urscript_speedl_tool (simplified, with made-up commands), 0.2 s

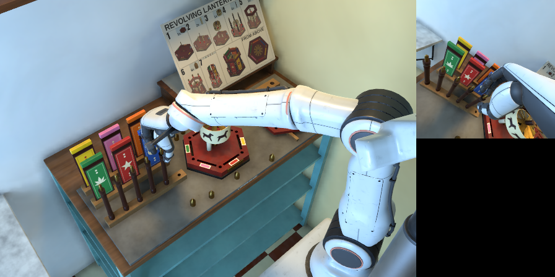R -156 935 768, 0 100 0, -63 0 78, 28, tips 21 42 177, 34 92 178, 9 91 178, -15 57 94, -30 55 85. Base. Camera 1129, -2 75 66, 100 2 0

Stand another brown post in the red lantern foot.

speedl(in_tool([-0.002, 0.003, 0.035, 0.00, 0.00, 0.00]), a=5)
rq_move(203)
set_thumb([0.000, 0.000, 0.000])
set_index([0.000, 0.000, 0.000])
set_middle([0.000, 0.000, 0.000])
set_ring([0.000, 0.000, 0.000])
set_little([0.000, 0.000, 0.000])
set_base([0.000, 0.000, 0.00])
